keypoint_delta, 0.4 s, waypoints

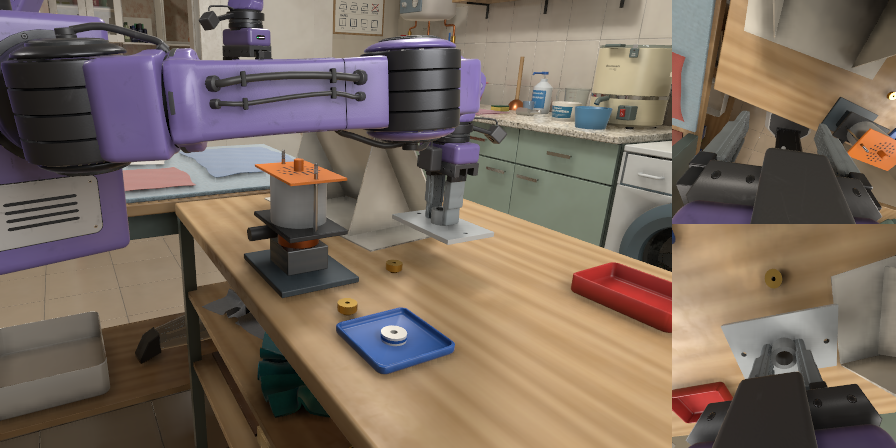R 184 239 806, 0 100 0, -48 0 88, 33. L -170 70 1006, 0 100 0, 68 0 -74, 94. Base. Camera 328, 1 31 95, 100 -2 0

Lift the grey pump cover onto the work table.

R498564499496500510505500492 L500499500 B500500500
